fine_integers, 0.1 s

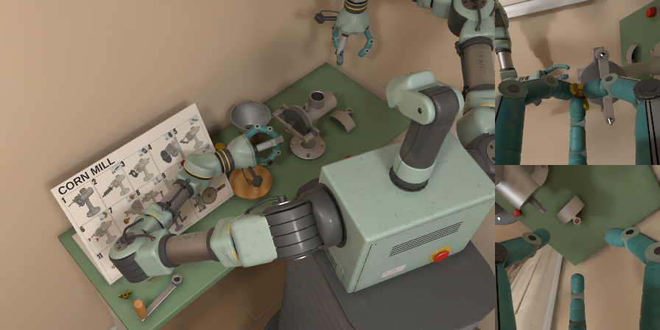R 593 -213 269, 0 0 -100, 62 -79 0, 68, tips 0 -42 146, 37 21 146, -36 21 147. L 416 67 202, 12 -99 -1, -33 -3 -94, 9, tips 0 15 132, 10 -5 133, -10 -5 133. Base. Camera -385 472 1227, 57 -22 -79, -36 -93 0
59261,-21313,26876,29652,10224,0,6837,0,-4191,14649,3686,2130,14636,-3640,2110,14677,41570,6682,20154,4810,-20702,20977,913,0,1543,13244,965,-545,13292,-985,-529,13275,0,0,0

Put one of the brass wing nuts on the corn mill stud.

59235,-21315,26895,29662,10228,6,6810,0,-4223,14631,3652,2120,14631,-3619,2085,14608,45106,6651,18704,8703,-18493,19633,0,0,1059,12956,567,-143,12937,-785,-229,13076,2,-12,-2
